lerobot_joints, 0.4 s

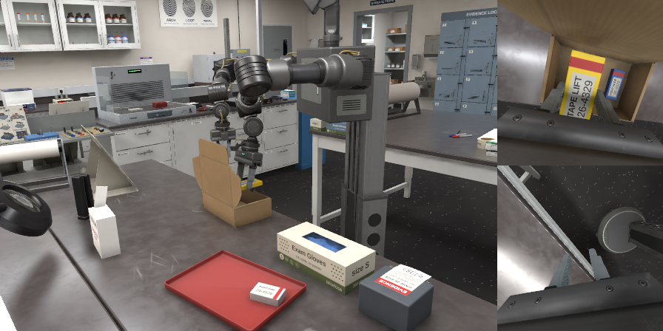R joints 91 35 -112 112 -70 -7 74, 460 -244 131, 0 0 -100, -100 -4 0, 34. L joints 94 14 -120 119 -71 -22 36, 450 158 123, 22 10 -97, 39 -92 -1, 55. Torso joints 940. Base. Camera 709 1490 582, -20 -94 -28, -98 22 -4
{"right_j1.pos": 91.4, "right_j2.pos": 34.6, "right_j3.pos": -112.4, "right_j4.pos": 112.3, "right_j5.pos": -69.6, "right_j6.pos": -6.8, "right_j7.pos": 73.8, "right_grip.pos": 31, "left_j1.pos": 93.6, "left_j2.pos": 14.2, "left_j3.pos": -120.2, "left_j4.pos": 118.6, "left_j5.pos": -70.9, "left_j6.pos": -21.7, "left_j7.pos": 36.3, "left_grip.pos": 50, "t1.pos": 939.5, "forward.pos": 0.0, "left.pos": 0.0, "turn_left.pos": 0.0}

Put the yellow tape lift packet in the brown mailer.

{"right_j1.pos": 91.5, "right_j2.pos": 34.5, "right_j3.pos": -112.3, "right_j4.pos": 112.5, "right_j5.pos": -69.8, "right_j6.pos": -6.8, "right_j7.pos": 74.1, "right_grip.pos": 31, "left_j1.pos": 84.9, "left_j2.pos": 9.6, "left_j3.pos": -121.4, "left_j4.pos": 101.6, "left_j5.pos": -65.3, "left_j6.pos": -23.9, "left_j7.pos": 25.1, "left_grip.pos": 41, "t1.pos": 939.4, "forward.pos": 0.0, "left.pos": 0.0, "turn_left.pos": 0.0}
